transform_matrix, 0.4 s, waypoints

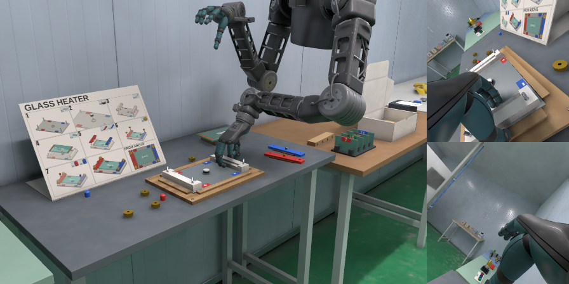R 420 42 449, 46 54 -70, 44 54 71, 96, tips 15 -12 123, 21 106 124, 4 106 125, -13 107 122. L 379 122 34, 1 1 -100, -87 -50 -2, 48, tips 15 -15 124, 24 -78 125, 6 -78 126, -10 -40 63. Base. Camera 746 1420 546, -22 -92 -31, -97 24 0
right matrix: -0.768 0.444 0.461 0.420 0.640 0.545 0.542 0.042 -0.011 0.712 -0.702 0.449; gripper: 0.096; thumb: 0.015 -0.012 0.123; index: 0.021 0.106 0.124; middle: 0.004 0.106 0.125; ring: -0.013 0.107 0.122
left matrix: 0.501 -0.866 0.010 0.379 -0.866 -0.501 0.015 0.122 -0.008 -0.016 -1.000 0.034; gripper: 0.048; thumb: 0.015 -0.015 0.124; index: 0.024 -0.078 0.125; middle: 0.006 -0.078 0.126; ring: -0.010 -0.040 0.063
base: 0.000 0.000 0.000

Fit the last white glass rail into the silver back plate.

right matrix: -0.768 0.444 0.461 0.420 0.640 0.545 0.542 0.041 -0.011 0.712 -0.703 0.448
left matrix: 0.492 -0.871 0.000 0.379 -0.871 -0.492 0.009 0.122 -0.008 -0.005 -1.000 0.054; gripper: 0.049; thumb: 0.015 -0.014 0.125; ring: -0.010 -0.040 0.066
